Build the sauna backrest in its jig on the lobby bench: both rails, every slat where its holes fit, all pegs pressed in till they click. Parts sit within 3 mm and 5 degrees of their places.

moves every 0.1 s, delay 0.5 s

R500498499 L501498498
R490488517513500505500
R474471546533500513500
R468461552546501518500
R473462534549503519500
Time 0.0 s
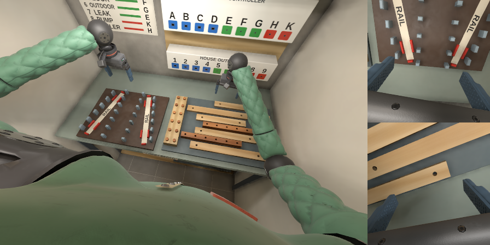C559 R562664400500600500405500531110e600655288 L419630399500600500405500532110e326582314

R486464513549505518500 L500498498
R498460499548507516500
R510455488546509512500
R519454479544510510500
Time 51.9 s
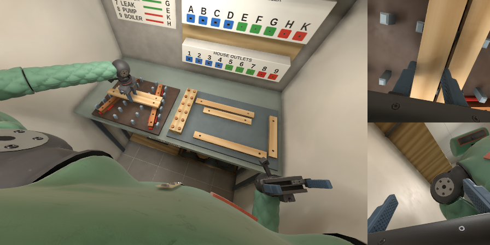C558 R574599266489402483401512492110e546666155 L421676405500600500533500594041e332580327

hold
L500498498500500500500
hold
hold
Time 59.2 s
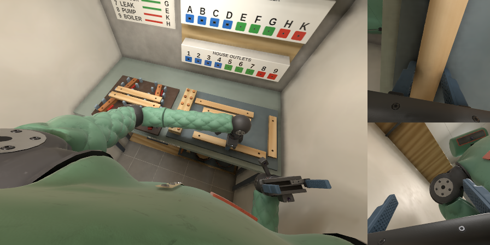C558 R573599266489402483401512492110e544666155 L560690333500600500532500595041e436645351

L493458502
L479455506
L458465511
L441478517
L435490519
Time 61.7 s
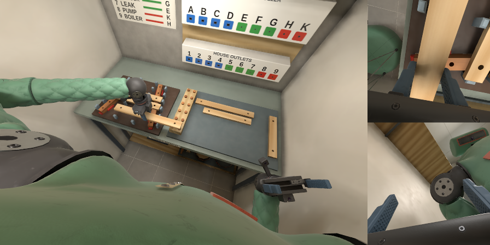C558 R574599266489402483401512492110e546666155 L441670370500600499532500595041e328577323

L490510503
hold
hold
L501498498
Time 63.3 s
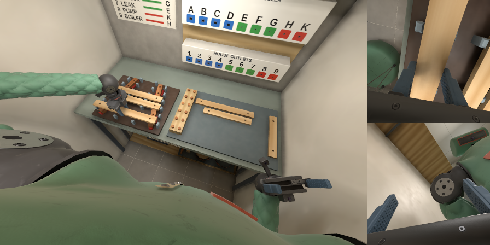C558 R575599266489402483401512492110e546666155 L412675379500600500532500595041e321563314

L500506498
L500503498
hold
hold
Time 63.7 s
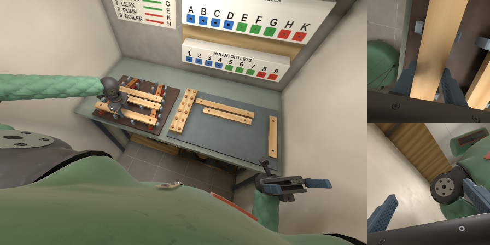C558 R575599266489402483401512492110e547666155 L412679379500600500532500595041e322566314

L501499499500500500510
L501499499500500500507
hold
hold
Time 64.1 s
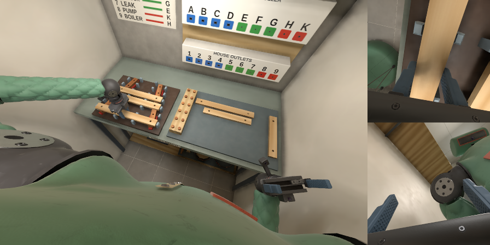C558 R575599266489402483401512492110e546666155 L412681379500600500532500595041e322566315

hold
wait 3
L501497498
L501490499
L503482500
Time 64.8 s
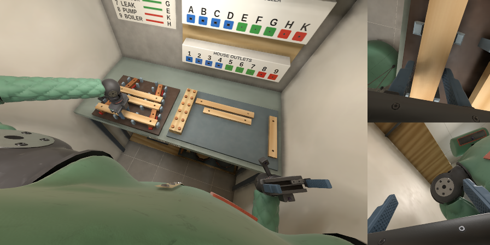C558 R575599266489402483401512492110e546666155 L412682379500600500532500595048e322567315

L515475503
L531473506
L549481509
L560491512e526541533
L565497514e533545538
L564498514e536543538
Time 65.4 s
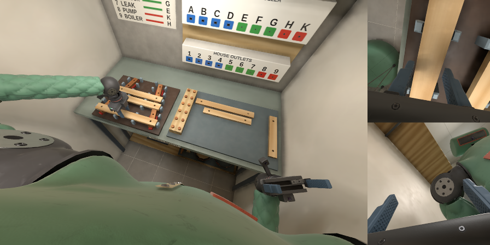C558 R575599266489402483401512492110e547666155 L415676379500600500532500595048e322565315

L566498513
L564498512
L565497512
L565498513
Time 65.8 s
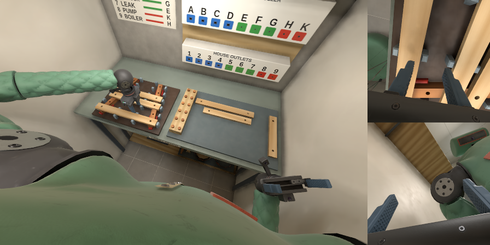C558 R575599267489402483401512492110e546666156 L436671384500600500532500595048e331580327

L565498513
L566498514
L564498514
L566498513
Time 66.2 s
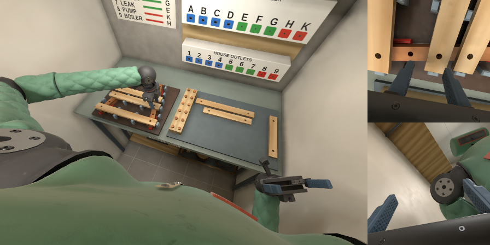C558 R574598266489402483401512492110e546666155 L463670390500600500532500595048e349596341

L564498513e559516527
L565497513
L564497513
L565499512
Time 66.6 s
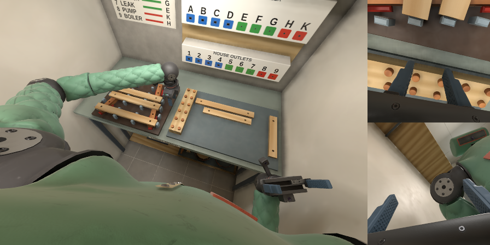C558 R574598266489402483401512492110e545666155 L490670396500600500532500595048e371609355

L558503512
L547510510
L530515506
L513516501
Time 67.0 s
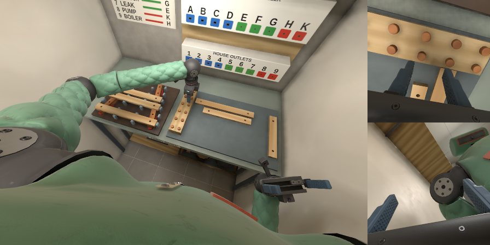C558 R574599266489402483401512492110e545666154 L516670401500600500532501595048e396615365

L501509499
L499502499
hold
hold
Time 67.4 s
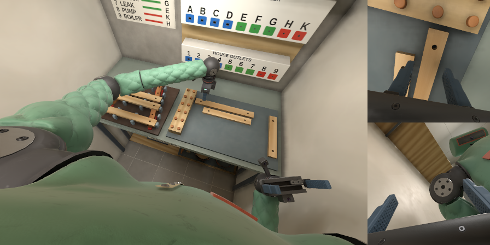C558 R573599266489402483401512492110e544666154 L535674406500600500532501595048e415619369

hold
hold
L499499499
hold
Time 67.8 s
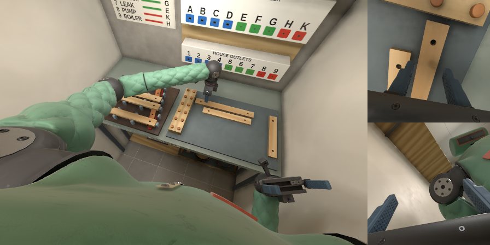C558 R573599266489402483401512492110e545666154 L536677406500600500532500595048e416620368

hold
L500498499
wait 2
L508499496
L517500493
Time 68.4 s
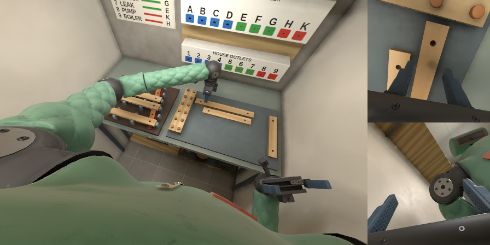C558 R573599266489402483401512492110e545666154 L535677406500600500532500595048e415620368

L533502488
L546504484
L554507481
L552511481e549507500
L535517486
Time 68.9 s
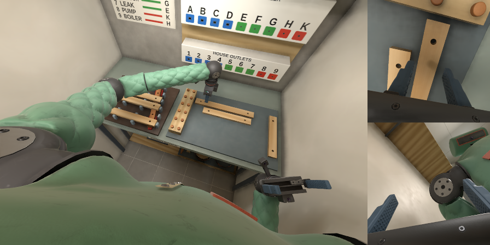C558 R573599266489402483401512492110e545666154 L539677405500600500532500595048e418621368

L519520492
L505521497
L500516499
L498509500
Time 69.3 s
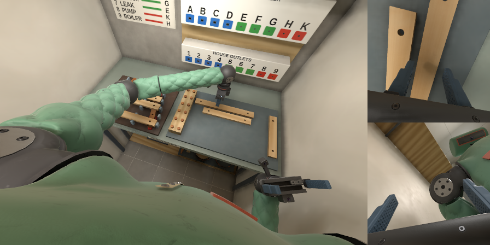C558 R573599266489402483401512492110e544666154 L558681398500600500532500595048e435624369

hold
hold
hold
L499499499500501500460
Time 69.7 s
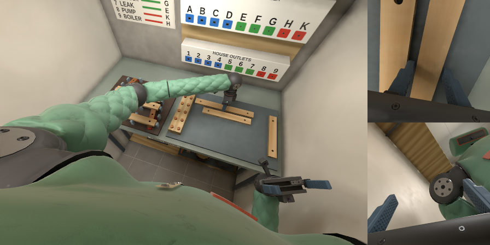C558 R573599266489402483401512492110e544666154 L563689397500600500532500595048e441627367

L499499499500501500460
L499498499500500500460
L499498499500499500490
L500498499500500500490
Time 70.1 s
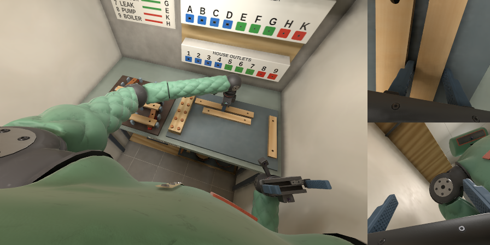C558 R573599266489402483401512492110e544666154 L563690397500600500532500595048e441628366

L500498499500500500490
hold
hold
L499494499
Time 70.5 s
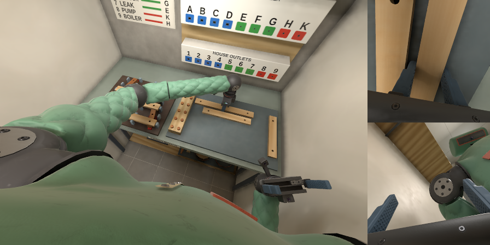C558 R573599266489402483401512492110e544666154 L563690396500600500532500595041e441628366

L499485500
L496471500
L491455499
L476454498
L454464497
L436480497
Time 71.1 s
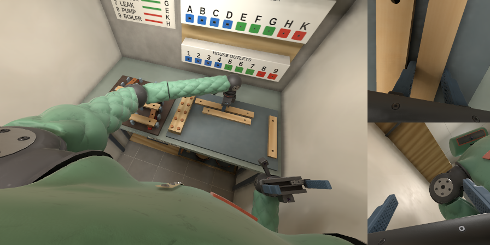C558 R573599266489402483401512492110e544666154 L563689396500600500532500595041e440627367

L428491496
L429497496e434490490
L429499497
L428499497
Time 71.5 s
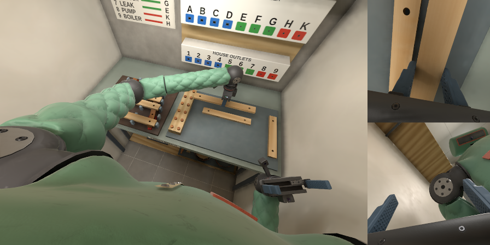C558 R573599266489402483401512492110e544666154 L556673396500600501532500595041e430622370

L430499496
L429498496
L429498495
L430497496
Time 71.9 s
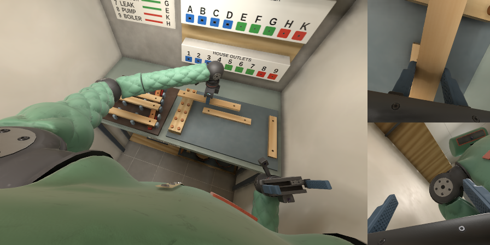C558 R573599266489402483401512492110e545666154 L529670395500600500532500595041e402618366

L430498496
L430498497
L430498496
L432497496
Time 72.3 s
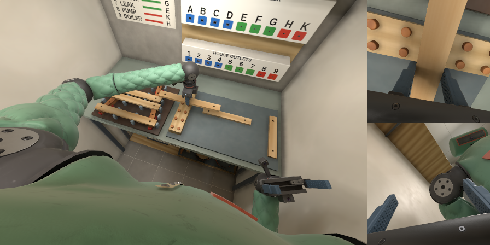C558 R573599266489402483401512492110e545666154 L499670394500600500533500595041e376611356

L431497497e453460468
L429498496
L430498496
L432499496
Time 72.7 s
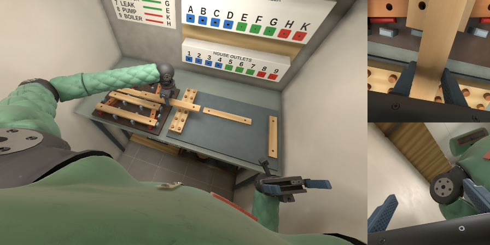C558 R574599266489402483401512492110e546666155 L470670393500600500532500595041e352599344

L438501497
L450505498
L472511498
L488511498
